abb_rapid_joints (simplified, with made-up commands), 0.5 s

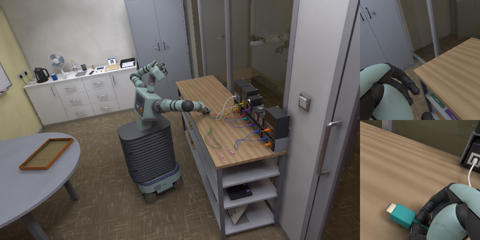R joints 121 103 -122 131 -144 26 -82, 519 -257 2, 8 53 -85, 99 -15 0, 0, tips 14 31 90, 16 44 92, 5 37 56. L joints 155 121 -100 131 -141 113 -110, 473 400 242, 46 -25 -85, -48 -88 0, 19, tips 14 -17 90, 14 -61 92, 5 -36 62. Torso joints 97. Base. Camera -435 -1845 1013, 35 80 -49, 88 -46 -13
T_ROB_R: MoveAbsJ [120.7,102.7,-122.2,130.5,-143.7,25.6,-82.1], v10, fine, tool0;
T_ROB_R: g_MoveTo 0.0;
T_ROB_R: Set_thumb [14.4,30.7,90.5];
T_ROB_R: Set_index [15.9,43.6,91.5];
T_ROB_R: Set_middle [5.4,36.6,55.8];
T_ROB_L: MoveAbsJ [154.7,121.4,-99.6,130.7,-140.7,113.0,-110.1], v10, fine, tool0;
T_ROB_L: g_MoveTo 18.7;
T_ROB_L: Set_thumb [13.6,-17.4,90.1];
T_ROB_L: Set_index [13.7,-61.0,91.6];
T_ROB_L: Set_middle [4.9,-36.5,62.3];
Set_torso [96.6];
Set_base [0.0,0.0,0.0];

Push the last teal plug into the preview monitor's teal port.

T_ROB_R: MoveAbsJ [128.1,107.9,-121.6,131.0,-124.4,30.2,-102.4], v100, fine, tool0;
T_ROB_R: Set_thumb [15.9,42.0,84.9];
T_ROB_R: Set_index [17.9,32.6,84.1];
T_ROB_R: Set_middle [5.4,37.6,53.1];
T_ROB_L: Set_thumb [13.6,-17.5,90.1];
T_ROB_L: Set_index [13.6,-61.7,91.6];
T_ROB_L: Set_middle [4.9,-36.4,62.2];
Set_base [0.0,0.3,0.0];
